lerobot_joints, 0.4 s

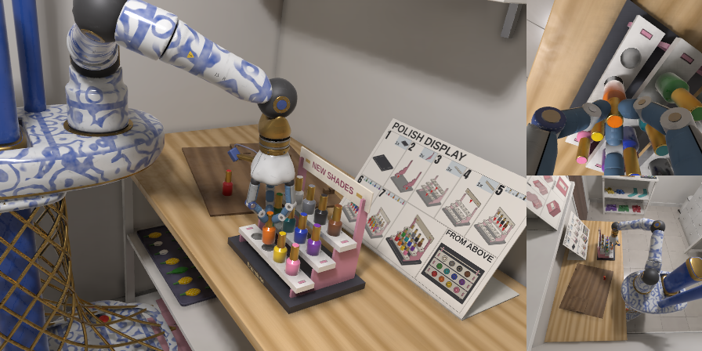R joints -74 -63 -114 100 -64 61 -18, 297 -424 128, 6 1 -100, 100 0 6, 10, tips 0 -12 145, 11 6 145, -11 7 145. Torso joints 589. Base. Camera -201 -1143 626, 50 76 -42, 86 -51 10
{"j1.pos": -74.0, "j2.pos": -63.4, "j3.pos": -114.0, "j4.pos": 100.1, "j5.pos": -63.5, "j6.pos": 60.9, "j7.pos": -18.3, "grip.pos": 7, "thumb_x.pos": 0.0, "thumb_y.pos": -12.3, "thumb_z.pos": 145.1, "index_x.pos": 11.5, "index_y.pos": 6.4, "index_z.pos": 145.2, "middle_x.pos": -11.1, "middle_y.pos": 6.5, "middle_z.pos": 145.2, "t1.pos": 588.7, "forward.pos": 0.0, "left.pos": 0.0, "turn_left.pos": 0.0}

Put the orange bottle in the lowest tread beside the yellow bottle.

{"j1.pos": -74.6, "j2.pos": -64.5, "j3.pos": -115.2, "j4.pos": 100.2, "j5.pos": -65.1, "j6.pos": 59.3, "j7.pos": -17.6, "grip.pos": 9, "thumb_x.pos": 0.0, "thumb_y.pos": 8.1, "thumb_z.pos": 132.7, "index_x.pos": -15.6, "index_y.pos": -9.4, "index_z.pos": 124.3, "middle_x.pos": 15.7, "middle_y.pos": -9.4, "middle_z.pos": 123.4, "t1.pos": 588.7, "forward.pos": 0.1, "left.pos": 0.0, "turn_left.pos": 0.0}
